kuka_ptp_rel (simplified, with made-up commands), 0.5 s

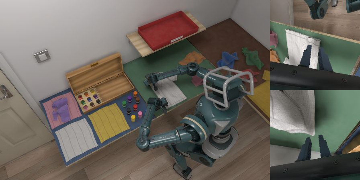R joints 87 -7 -97 56 57 -87 67, 606 26 64, 48 -29 -83, 9 95 -29, 20. L joints 63 57 -70 122 102 -68 35, 344 105 61, -15 -58 -80, 33 73 -60, 20. Torso joints 262. Base. Camera -69 864 1570, 38 -39 -84, -70 -72 2

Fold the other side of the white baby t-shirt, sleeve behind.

R: PTP_REL {A1 0.42, A2 0.77, A3 0.36, A4 1.71, A5 0.16, A6 -0.46, A7 -0.06}
L: PTP_REL {A1 0.93, A2 -0.46, A3 0.17, A4 0.34, A5 -0.22, A6 -1.18, A7 0.25}
